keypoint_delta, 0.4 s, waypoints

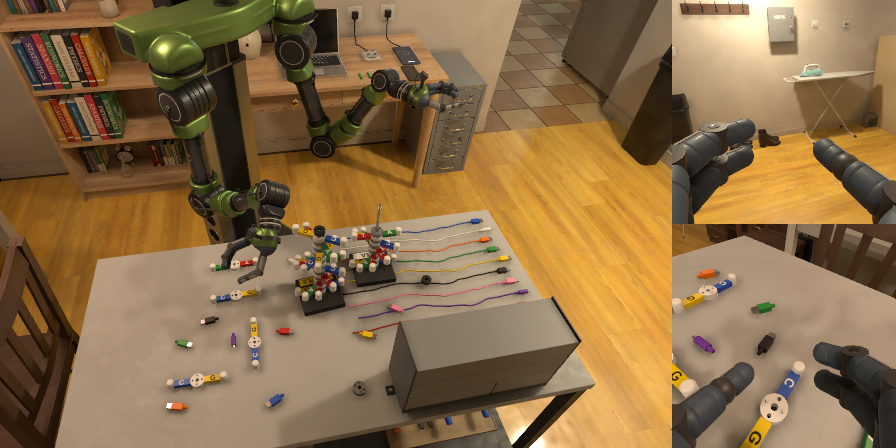R -255 963 754, -66 50 -56, -72 -21 66, 44, tips 0 -31 146, 12 30 146, -12 30 147. L 400 737 1295, 100 2 -5, -5 14 -99, 43, tips 0 31 145, 12 -30 146, -12 -30 146. Base. Camera 1837, 2 72 70, 100 -2 0

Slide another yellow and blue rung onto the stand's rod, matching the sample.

R494590495503500496497498502t500500500i500500500m500500500 L500501500501499495501498504t500500500i500500500m500501500
